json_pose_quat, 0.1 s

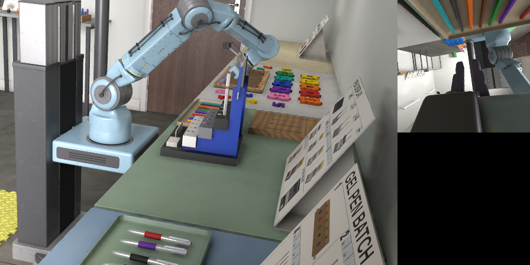R 415 197 115, -72 0 -70, 2 -100 -2, 14. Base. Camera 667 -1573 494, -17 93 -31, 97 21 9
{"arm": {"position": [0.415, 0.197, 0.115], "rotation": [0.006, -0.921, -0.012, 0.389], "gripper": 0.014}, "base": [0.000, 0.000, 0.000]}

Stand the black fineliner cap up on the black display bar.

{"arm": {"position": [0.416, 0.204, 0.063], "rotation": [0.005, -0.919, -0.006, 0.394]}}
